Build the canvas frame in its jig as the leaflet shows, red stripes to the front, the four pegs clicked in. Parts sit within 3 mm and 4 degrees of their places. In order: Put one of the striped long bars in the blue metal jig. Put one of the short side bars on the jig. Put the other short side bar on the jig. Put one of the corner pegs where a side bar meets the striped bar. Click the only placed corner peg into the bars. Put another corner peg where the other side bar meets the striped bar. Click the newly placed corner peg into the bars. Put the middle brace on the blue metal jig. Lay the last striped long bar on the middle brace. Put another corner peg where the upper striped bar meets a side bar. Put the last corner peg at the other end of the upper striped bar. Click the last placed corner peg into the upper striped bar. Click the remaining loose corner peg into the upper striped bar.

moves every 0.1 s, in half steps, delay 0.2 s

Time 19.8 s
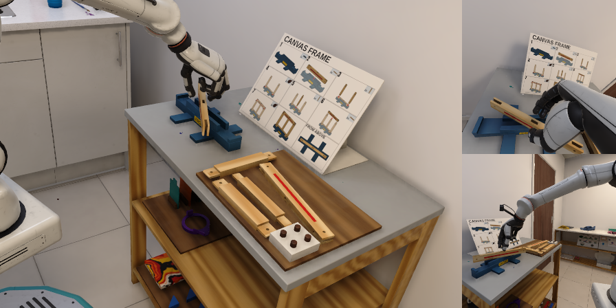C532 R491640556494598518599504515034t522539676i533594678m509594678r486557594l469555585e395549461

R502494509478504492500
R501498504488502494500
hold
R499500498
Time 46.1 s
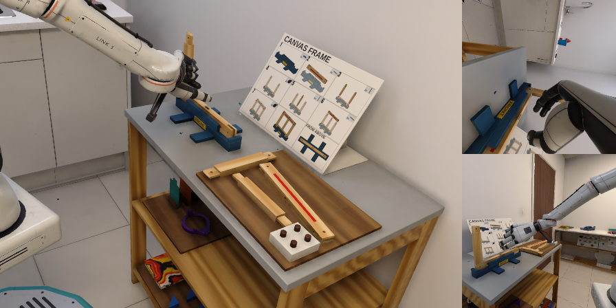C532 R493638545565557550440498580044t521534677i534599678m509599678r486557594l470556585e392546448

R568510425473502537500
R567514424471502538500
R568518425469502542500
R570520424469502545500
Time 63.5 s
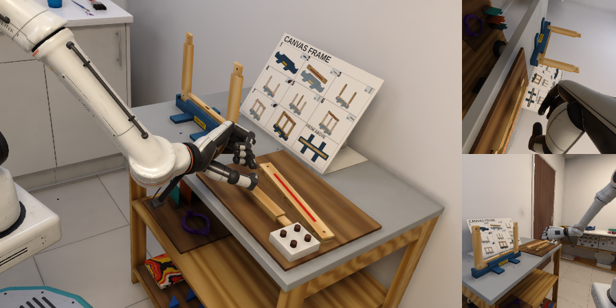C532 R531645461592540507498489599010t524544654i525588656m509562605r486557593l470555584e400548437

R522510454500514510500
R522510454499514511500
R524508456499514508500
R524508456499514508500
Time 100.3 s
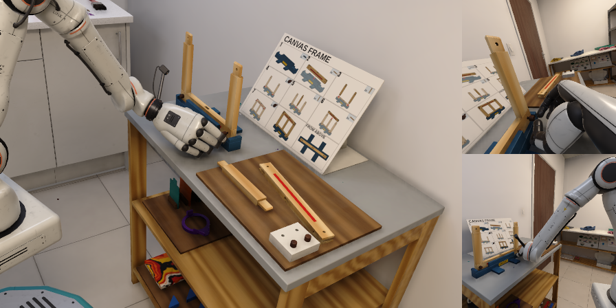C532 R508661526573557538556482419000t525553655i526578657m509562605r486557594l470556585e401555473

R513498507t502512493i503487491m500500496r500500497l501500497
R511496507t503520488i504480487r500500496
R509494508t504523486i504479486m500500495r500500496l501501496
Rt504519490i503480488m500500495r500500496l501501496
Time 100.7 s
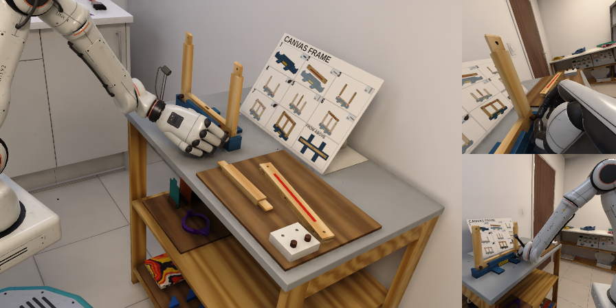C532 R510662527573557538555483418000t524556653i528575655m509562603r486557592l470556583e403556474

R505494509r500500496
Rm500500496r500501496l501501497
Rm500500496r500501496l500501497
Rt505518490m500500496r500501496l500501497
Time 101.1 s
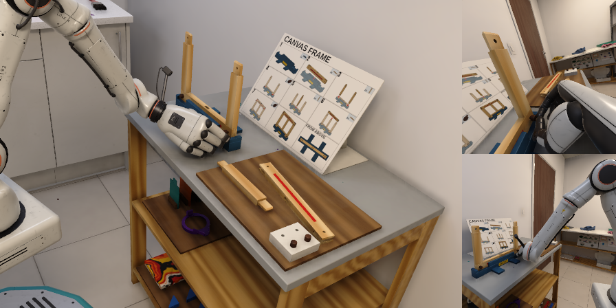C532 R511662527573557538555483418000t523559652i527573654m509562597r486557587l470557579e403556474

Rm500500496r500501496l500501497
R501494507t505515492i504483490m500500498r500500498l500500499
R495494504t503504497i501495496m500500503r500499503l501499502
R488496497t502492502i499508501m500500507r500499506l501498508
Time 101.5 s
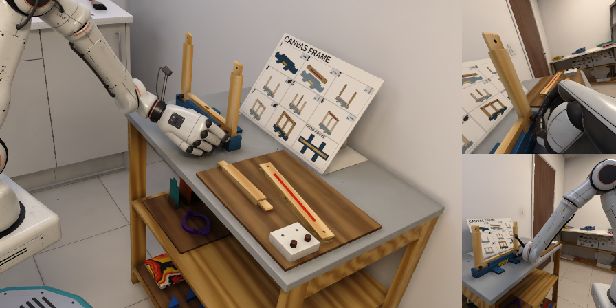C532 R511662527573556538555483418000t523559652i527573654m509562593r486558583l470558575e403556474

R480496491t502487503i498513502l500499506
R481498489m500497506r500500503l500499505
Ri499507502m500498505r500500503
Ri500502500m499499504l500500503
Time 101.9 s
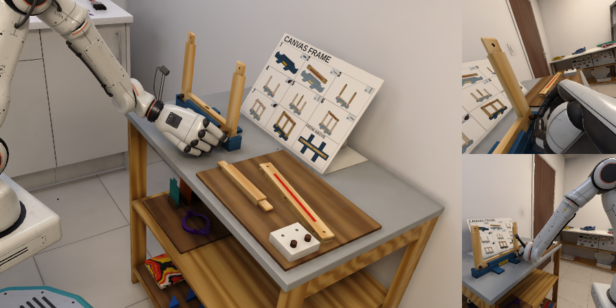C532 R508661526573556538556483419001t525550654i526583656m509562599r486557588l470556581e401554473

R500498497r500500503l500500502
Rm500501502r499500503
Rm500502502r499500503
hold
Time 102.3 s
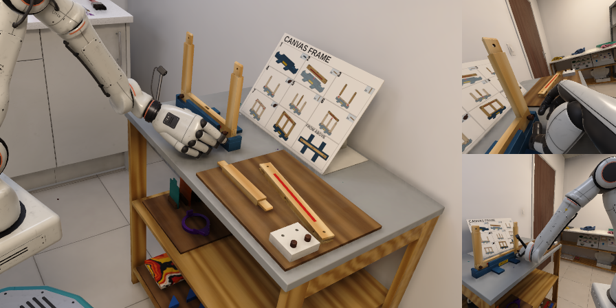C532 R508661525573557538555483419006t525546655i525587656m509560603r486557591l469556584e401554473

Rr500500501
hold
hold
hold
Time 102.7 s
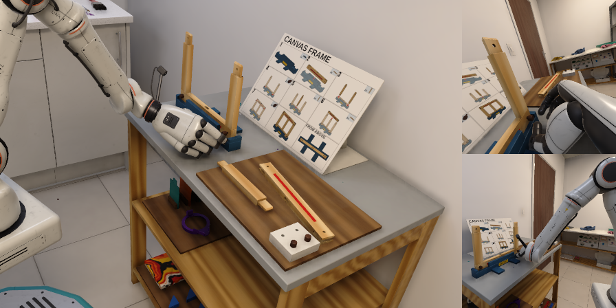C532 R508661525573557538555483419007t525546655i525587656m509561605r486557594l469556584e401554473

hold
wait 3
R500500500t500504499i500497499m500500499r500500499
R503500500t500502500i500498500m500500501r500500501
Rt500505500i500496500
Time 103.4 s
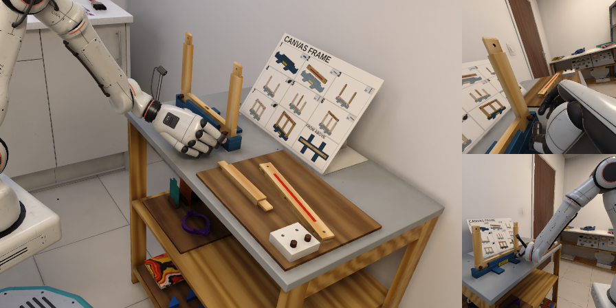C532 R508661525573557538555483419007t525546655i525587656m509562605r486557594l469556584e401554473

Ri500496500r500500501
R500498500i501495500
R505498503t500503500i501495500
R509498505t500503500i501495500
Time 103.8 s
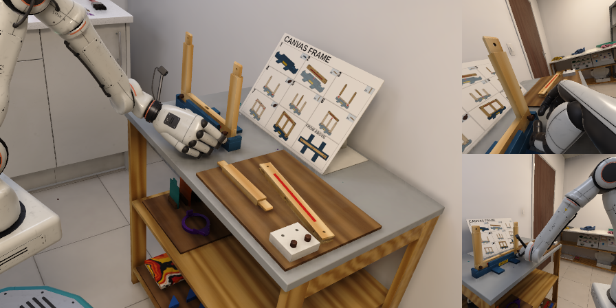C532 R508661526573557538555483419000t525551655i525583656m509561605r486557594l469556584e401555473

R513498507t500503500i500495500
R513498507t500499500i500495500
R511498507t501505497i501495497m500500499r500500499
R510496510t502511495i502491495m500500496r500500496l501500497
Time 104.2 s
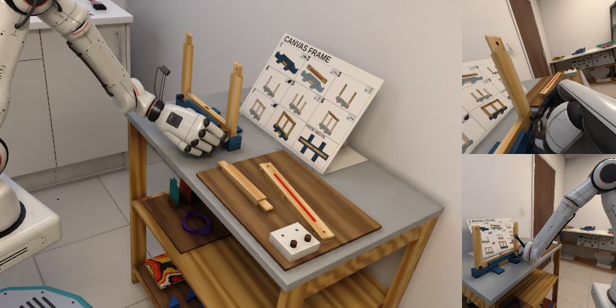C532 R510661527573557538555483418000t524553655i526578657m509561606r486557594l469556584e403555474

R510496510t501510495i501493496m500500495
Rm500500495r500500496l501501496
Rt502510495i501492496m500500496r500501496l500501497
R504498505t503511495m500501497l500501497
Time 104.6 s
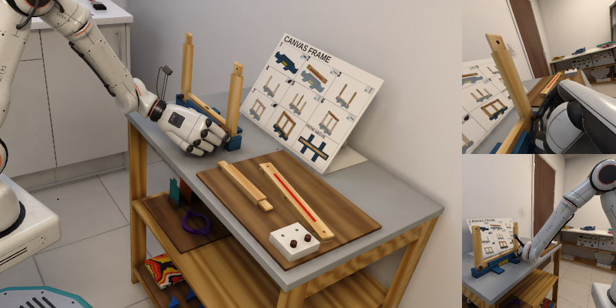C532 R511661528573557538555483418000t524553655i526578656m509561601r486557591l470556581e403556475

Ri502491496m500501497r500501497
Rt503512494r500501498
R502498503i502490495m500500498r500501498l501500499
R495498497t503513493i502489495
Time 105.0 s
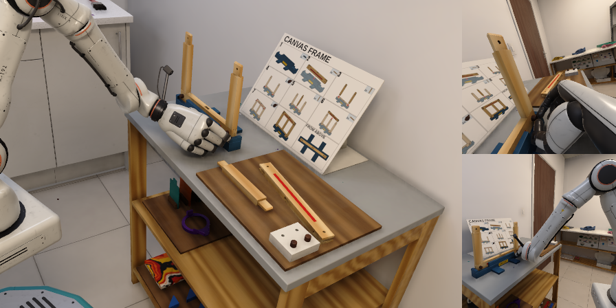C532 R511661528573557538555483418000t524553655i526578656m509562598r486558587l469557578e403556475

R484496490
R474490483t502514493i502488494m500500499r499501498l500500499
R467482478i501490495m500500498l500501498
R467480478t502512495i502490495
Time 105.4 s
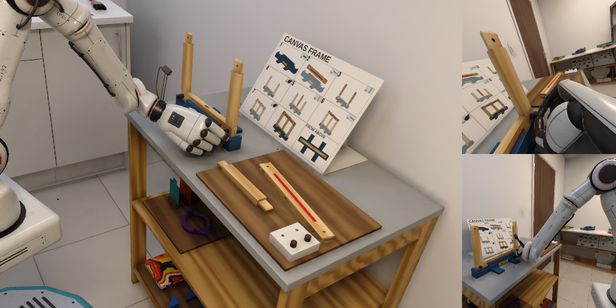C532 R510661527573557538555483419000t525558652i527573654m509562596r486558586l470557577e402555474

R476482483t502513494i502489494r500501499
Rt502514494i502488494r500501499
R498496497t502514493i502487493m500501499
R500498500t502515492i502486492
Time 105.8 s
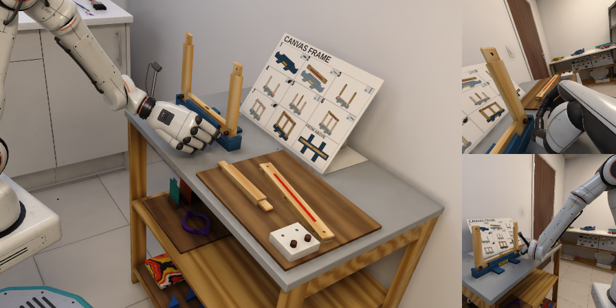C532 R504657523573556538555483419000t525558653i528573654m509562594r486559584l469558576e397552469

R499500498t501512494i499489494m500501496r500501496l500501497
R499500498t502507496i502494497
R498496497t501502498i501498499m500501496l500501497
R498494497t500498500i500502501m500501496r500501497l500501497
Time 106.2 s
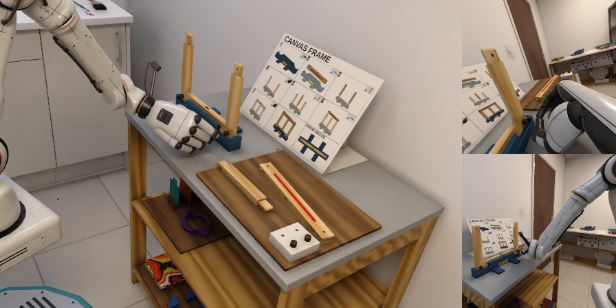C532 R504657523573557538555483419000t524558654i527573655m509564591r486560581l469559574e397552468

Rt500498500i500502501m500500501r500501500l501500500
R499498498m500499504r500500503l501498503
Rt500502499i500499499m500498507r500499506l501498505
Rt502511494i502490494m500499505r500498505l501498504
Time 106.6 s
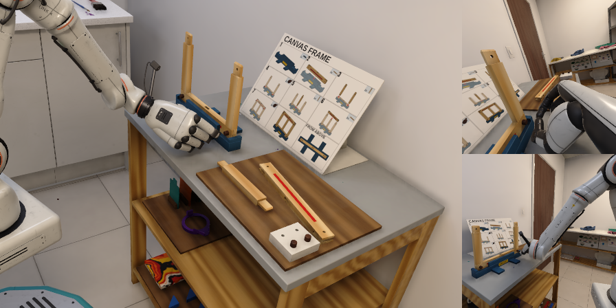C532 R503657522573557538555483419000t524556654i527575656m509564588r486561578l468560571e396551468

Rt501510495i502490495m500499503r500499502
Rt501501506i499504509m499498512r500500501
Rt499475521i498534524m498506543r500499502l501500501
Rt496443524i501560524m498539573r500499506l500499502
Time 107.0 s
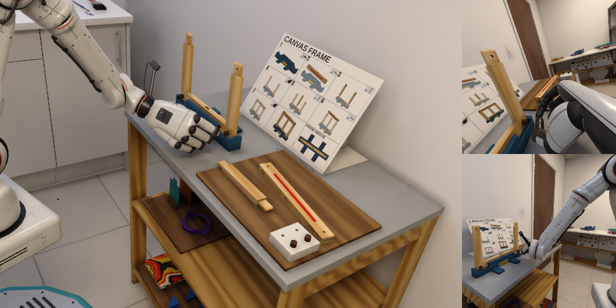C532 R503657522573557538555483419000t525558652i530573655m509562595r486559584l469557576e396551468

Rt496433514i506562511m500573568r500499507l501497504
Rt499454503i506538498m502579537r500499507l501497505
Rt500479497i503518495r499500503
Rt500492498m501521499r499500502l500500502
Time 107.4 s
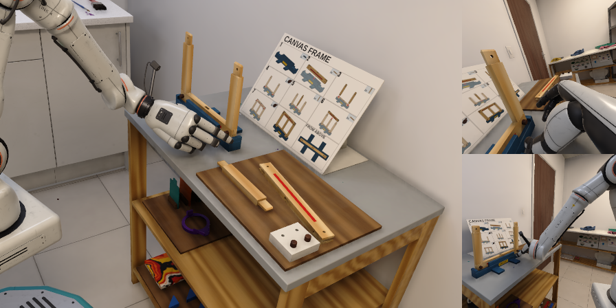C532 R503657522573557538555483419108t521497678i532638680m507614676r486558591l470555580e396551468

Rm500506499r500500501l500501502
hold
R503496495497498500500t500504501i501497500m500496500l500501502
R509488485492490503500t500511502i500491500m500490500
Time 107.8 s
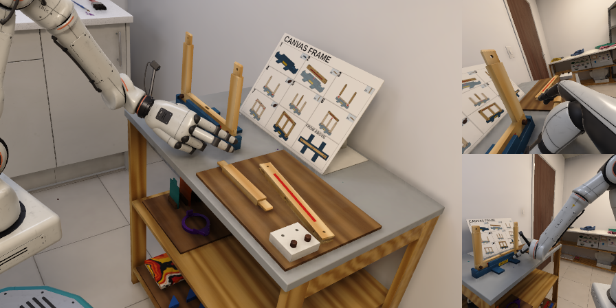C532 R503657522573557538555483419136t521484675i533646678m509648678r486557594l470554583e396551468

R516480475487484506500t500512502i500491500m500488500
R520474464482480506500t500513500m500488500
R522474460478478507500t500510500i500493499m500488500
R522474454472474507500t500509499i500491499m500488500
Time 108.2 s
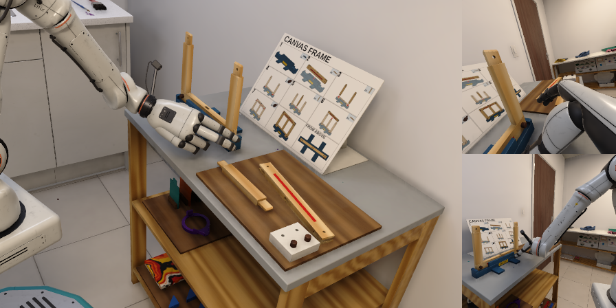C532 R506654519568561539563478425120t521496677i533635679m509638678r486557594l470555585e394549460

R522476454471472505500t500511500i501490500m500488500
R524480456470474504500t500511500i501489500m500488500
R523484459470476504500t500511500i500488500m500488500
R522488460467476503500t500510500i500489500m500488500
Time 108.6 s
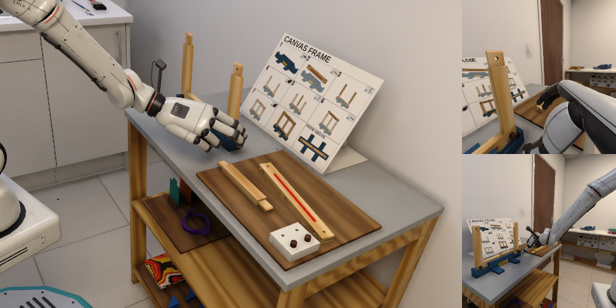C532 R510650510557573538577468445093t521509677i534625678m509622678r486557594l470555585e388546450

R522490460467476503500t500509500i500488500m500488500
R520492461468476502500t500510500i500488500m500488500
R521494463468476502500t500509500i500488500m500488500
R521496463470476504500t500510500i500489500m500495500
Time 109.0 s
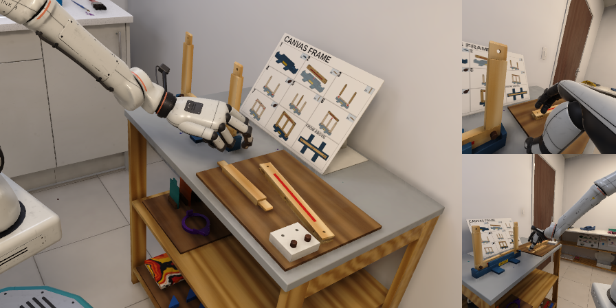C532 R515649501548583529587460470065t521521677i534609678m509607678r486557594l470555585e385546446

R523498461474478505500t500510500i500494500m500495500
R523502461483482511500t500501499m500497499
R523502461494488515500t501512497i499493498m500491497r500500497l501501498
R520502461505494519500t500503500i500499500m500499500r499500500l501500500
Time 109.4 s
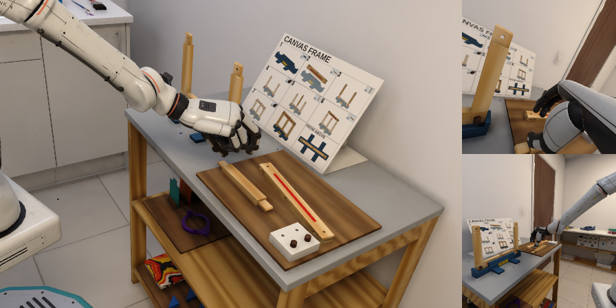C532 R519649494541589520591459492045t521532677i534597678m509598678r486557594l470555585e385545445

R520504461512500521500t500507499i500496499m500498499r500500499l500500499
R520504464519504524500t499495502i500503501m500504502r500500501l500500501
R520502467521502524500t500498501r500500501
R521500465515496519500t500498501
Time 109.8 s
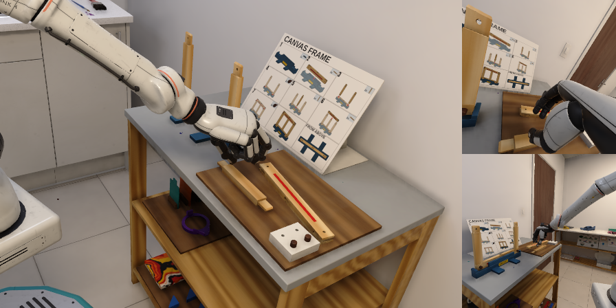C532 R523650486527593523596473498034t522539676i534594678m509594677r486557593l470555584e389546444

R521502465507490515500m500501500
R520500467497484510500
R520500467489478506500
R518502468483472501500
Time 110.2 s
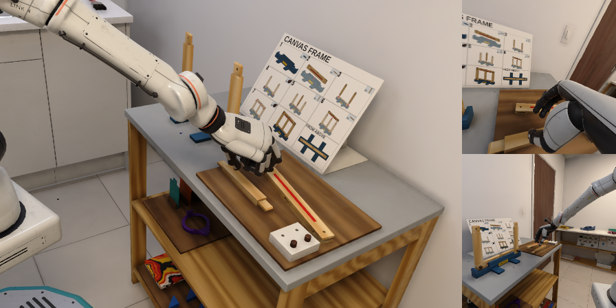C532 R528651478509593534600490500038t521537677i533596678m509596678r486557594l470556585e398548443

R516502472479470499500
R516500475478468497500
R514498476478468497500
R513500474479470499500
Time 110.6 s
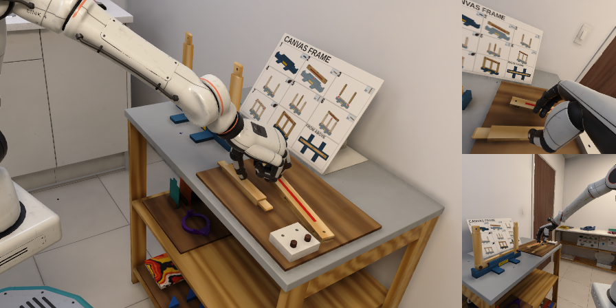C532 R532652471502597523597493523038t521537677i533596678m509596678r486557594l470556585e406550442

R513498477479472499500
R512498480482474499500
R509498485487480500500
R506498488492486499500
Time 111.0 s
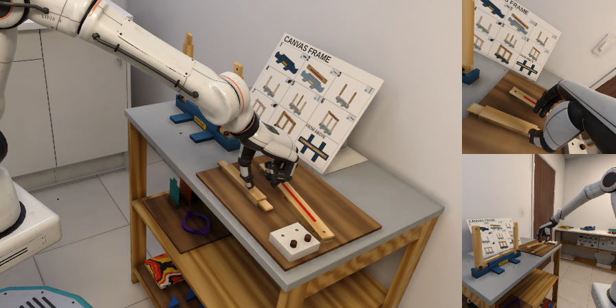C532 R534653465500600508590497543038t521537677i533596678m509596678r486557594l470556585e410551441

R502498493494490499500
R500498497497496500500
R499498498
hold
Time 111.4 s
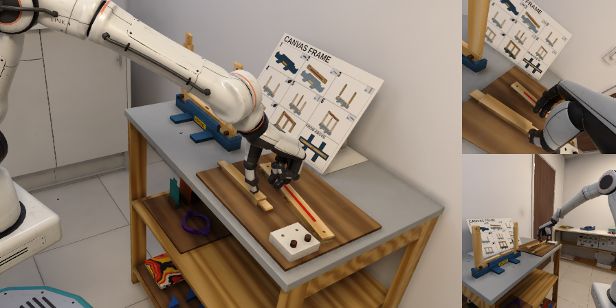C532 R536653462499600500584501555038t521537677i533596678m509596678r486557594l470556585e414553441

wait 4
R497498502
hold
hold
hold
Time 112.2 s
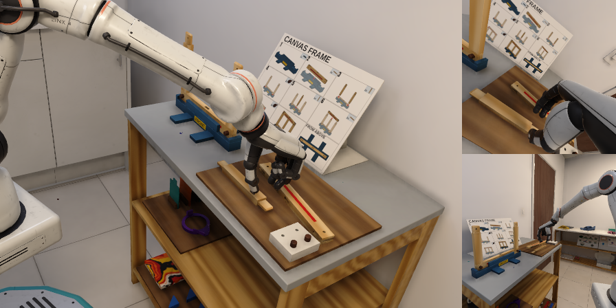C532 R536652462499600500584500554038t521537677i533596678m509596678r486557594l470556585e413553441

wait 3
R487502516
R475506533
R466508544
R463510547
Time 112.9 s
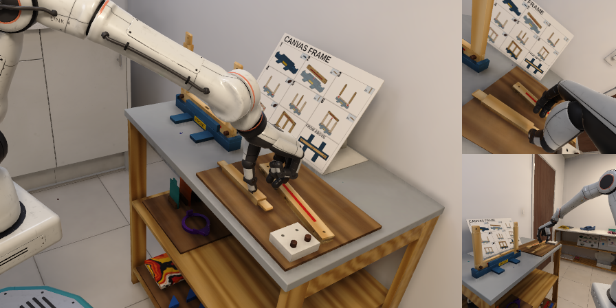C532 R534653465499600500584500554038t521537677i533596678m509596678r486557594l470556585e413552441

R465514543
R472518535
R483522521
R492526509
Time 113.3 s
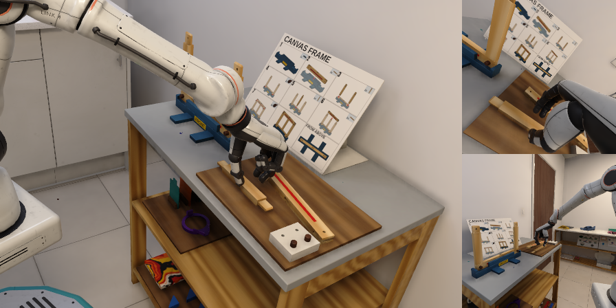C532 R527657475500600500584500554038t521537677i533596678m509596678r486557594l470556585e407550444

R497524502
R497518500
R499508498
hold
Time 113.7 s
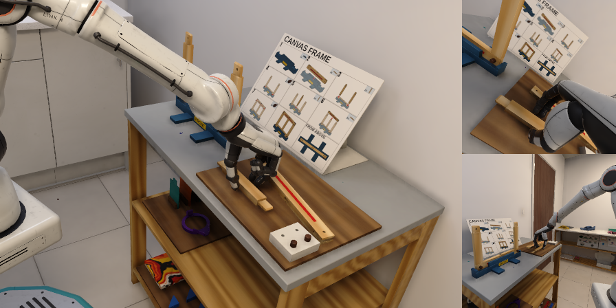C532 R526662476499600500584501554038t521537677i533596678m509596678r486557594l470556585e408551444

hold
Rt500503500i500497500m500497500
Rt500509500i500491500m500491500
Rt500501500i500499500m500499500
Rt501511497i500495498m500495498r500500498l500500498
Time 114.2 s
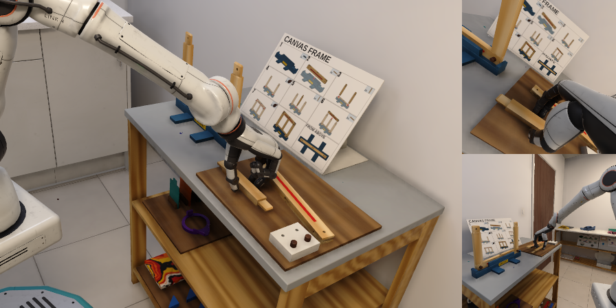C532 R526662476499600500584500554037t521537677i533596678m509596678r486557594l470556585e409551444

Rt502524492i499489496m499489495r500500496l501500496
Rt504538486i498481494m499481493r500500496
Rt504537486i497480494m499482493r500500496l501501496
Rr500500496l501501496
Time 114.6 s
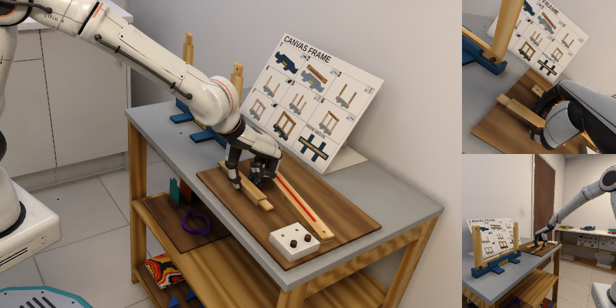C532 R526662476499600500584500554023t522545675i534590677m509590677r486557592l470556583e409551444

Rr500501496
Rr500501496l500501497
Rr500501496l500501497
hold
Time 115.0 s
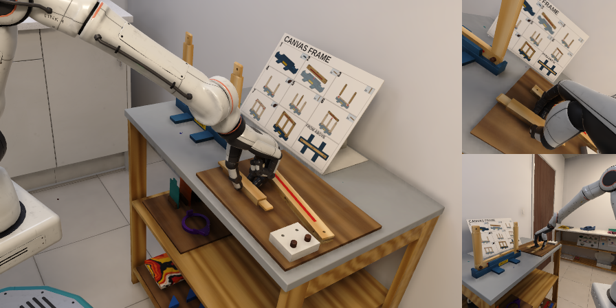C532 R526662476499600500584500554022t522546676i533589677m509589677r486557587l470557578e409551444

R498492501r500501496l500501497
R498482501
R497472500
R496466501499498498500r499502499l500501499
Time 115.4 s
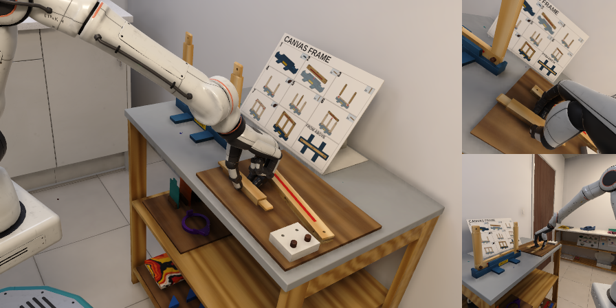C532 R526662476499600500584500554022t522546676i533589678m509589677r486558582l470558574e408551444

R489464512493494495500
R477462526490490490500
R459456542484484482500t503536485r500502499
R449448555480476475500
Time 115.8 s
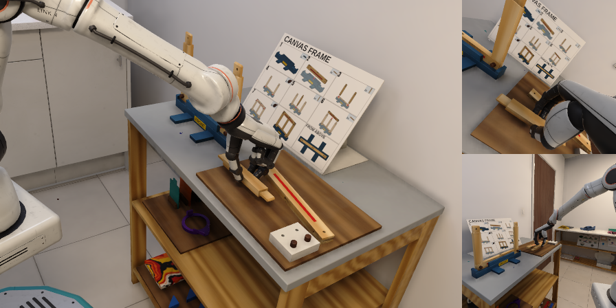C532 R525655477501600498583500556022t522546676i533589678m509589677r486560580l469559573e404549444

R441442567477468467500
R437440575476464460500
R438444577478464453500
R445450572483466452500
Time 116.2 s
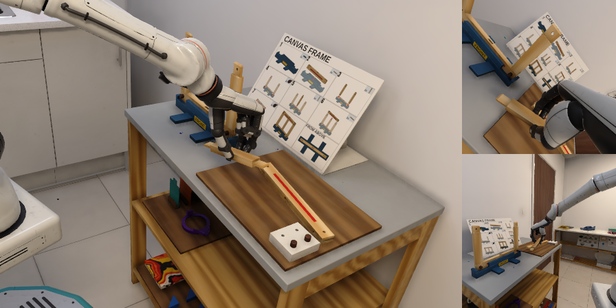C532 R516644488522597486571494570022t522547675i533589678m509589677r486561579l469560572e388546444

R453454570486466450500
R461456569489466447500
R462458574492466448500
R462456581492462448500
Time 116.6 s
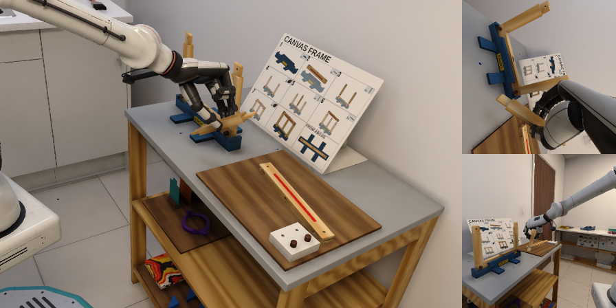C532 R506630505564575485542482589021t522547675i533589678m509589677r486561579l469560572e368546436

R467456590492458448500
R472458596492456451500
R479466599490454452500
R486476598490452455500
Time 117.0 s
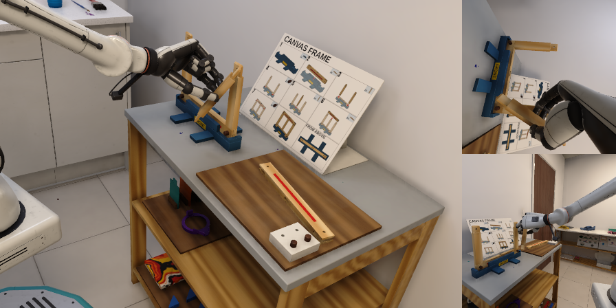C532 R499618524590542504506479598021t522547675i533589678m509589677r486561579l469560572e368546434

R490496594489450457500
R495516583491450463500
R497532567492454471500
R499540547492462481500
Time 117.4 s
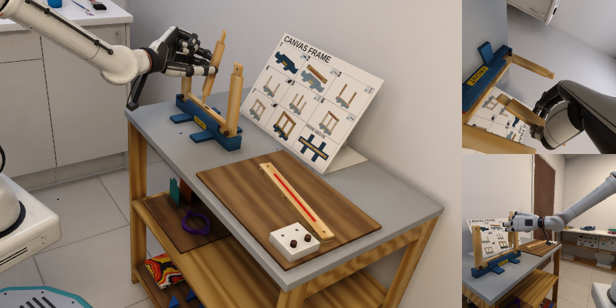C532 R495613544594515531471489595021t522547675i533589678m509589677r486561579l469560572e376545440

R501536524496474488500
R503528508499486496500
R504514502
R503504500500498500500
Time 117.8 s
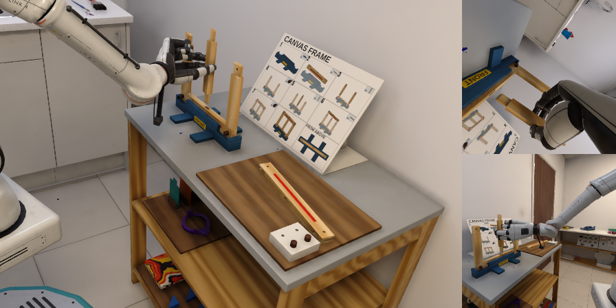C532 R493619557583503555445501583021t522547675i533589678m509589677r486561579l469560572e390546450

hold
hold
hold
hold
